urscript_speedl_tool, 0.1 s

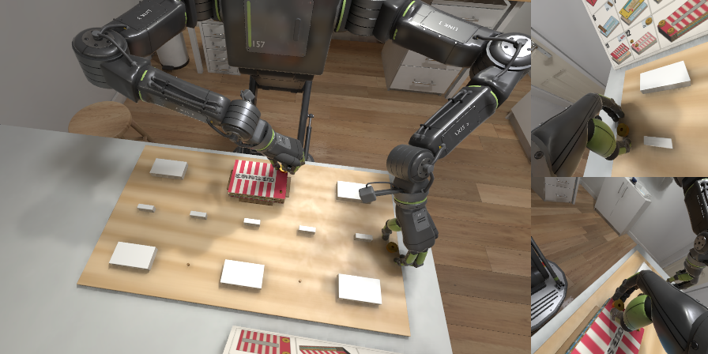R 57 579 407, -1 100 1, 99 1 11, 14, tips 16 33 123, 23 59 125, 6 64 125, -10 40 62, -21 39 56. L 310 607 197, -1 100 0, -38 0 92, 40, tips 15 -19 124, 24 -74 125, 6 -74 125, -10 -40 66, -22 -39 60. Base. Camera 636, 1 84 54, 100 -2 0

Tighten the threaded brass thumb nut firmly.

speedl(in_tool([0.005, 0.007, 0.003, 0.01, 0.05, 1.14]), a=5) # right
rq_move(255) # right
set_thumb([-0.011, -0.013, 0.014]) # right
set_index([0.000, 0.000, 0.000]) # right
set_middle([0.000, 0.000, 0.000]) # right
set_ring([0.001, -0.001, -0.016]) # right
set_little([0.000, 0.000, 0.000]) # right
speedl(in_tool([0.000, 0.000, 0.000, 0.00, 0.00, 0.00]), a=5) # left
rq_move(149) # left
set_thumb([0.000, 0.000, 0.000]) # left
set_index([0.000, 0.000, 0.000]) # left
set_middle([0.000, 0.000, 0.000]) # left
set_ring([0.000, 0.000, 0.000]) # left
set_little([0.000, 0.000, 0.000]) # left
set_base([0.000, 0.000, 0.00])
